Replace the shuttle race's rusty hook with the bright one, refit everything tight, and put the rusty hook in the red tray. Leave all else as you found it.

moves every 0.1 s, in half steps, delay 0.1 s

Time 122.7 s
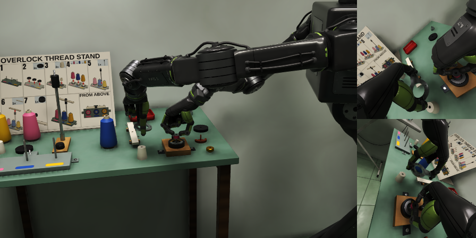C520 R495619539494600498405495530006t518531607i518561609m507544565r489542557l478541552e564587595 L466610536500600500512500401075t515495625i524400626m506408626r490457556l478458551e519545461

R502514499
R502512499
R502510499
R503508501
hold
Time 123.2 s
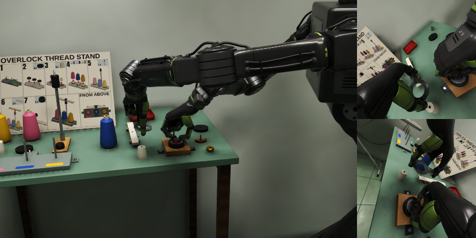C520 R495623539495600498405495530006t518531607i518561609m507544565r489542557l478541552e565588595 L466610536500600500512500401075t515495625i524400626m506408626r490457556l478458551e519545461

hold
hold
Rt500501499i501497498
R502498499t499500500i500499500
Rt500498500i500502500
Rt500495501i499505500
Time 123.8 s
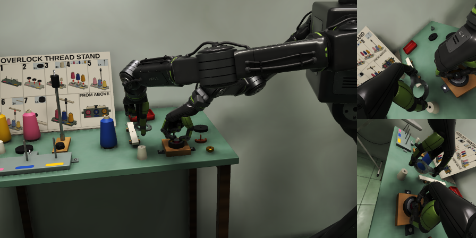C520 R495624539494600498405495530007t517531607i518561609m507544565r489542557l478541552e565588595 L466610536500600500512500401075t515495625i524400626m506408626r490457556l478458551e519545461

Rt500493500i499510500m500500502r500500502l500500502
Rt500496499i499507499m500499505r500500503l500500503
Rm500499507r500499504l500500503
Rm500500506r500500504l501498504
Rm500500504r500500502
